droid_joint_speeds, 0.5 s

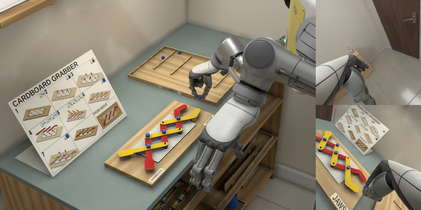R joints -16 39 -34 132 -11 -74 60, 380 -296 104, 0 -1 -100, 97 -23 0, 2, tips 16 37 134, 17 64 136, 7 47 72, -11 45 64. L joints 120 137 -102 137 -108 91 -111, 325 507 480, 0 -1 -100, -64 -76 0, 104, tips 9 10 133, 25 -112 135, 6 -113 135, -11 -113 131. Torso joints 913. Base. Camera 345 1254 1159, 10 -81 -58, -99 -10 -4

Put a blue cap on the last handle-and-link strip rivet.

[0.49, -0.15, -0.35, -0.16, 0.20, -0.01, -0.34, 1.00, 0.000, 0.000, 0.000, 0.000, 0.000, 0.000, 0.000, 0.000, 0.000, 0.000, 0.000, 0.000, 0.00, 0.00, 0.00, 0.00, 0.00, 0.00, 0.00, 0.00, 0.000, 0.000, 0.000, 0.000, 0.000, 0.000, 0.000, 0.000, 0.000, 0.000, 0.000, 0.000, 0.000, 0.000, 0.000, 0.000]
